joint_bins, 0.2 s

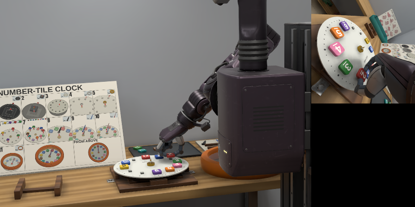R joints 54 136 -102 130 -126 6 -168, 179 -473 826, 3 -26 -96, 99 11 0, 12, tips 15 22 91, 14 56 91, 6 38 53, -8 36 47, -18 35 43. Torso joints 562. Base. Camera 391 1105 1276, -11 -98 -17, -99 12 -4

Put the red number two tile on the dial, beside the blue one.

135 126 122 126 125 131 128 0 128 128 128 128 128 128 128 128 128 128 128 128 128 128 128 128 128 128 128
